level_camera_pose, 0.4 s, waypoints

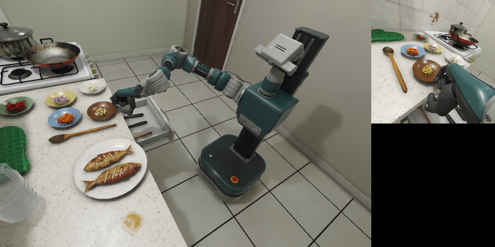R -217 541 569, -31 91 -28, -89 -17 43, 15, tips 17 25 106, 17 68 107, 6 43 74, -10 40 66, -22 39 60. Camera 783, 9 71 70, 99 -12 0
R446635392469591472411483543015t500500500i500500500m500500500r500500500l500500500

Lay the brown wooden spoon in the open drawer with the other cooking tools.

R432626370465590476436496577016i500501500l500500499
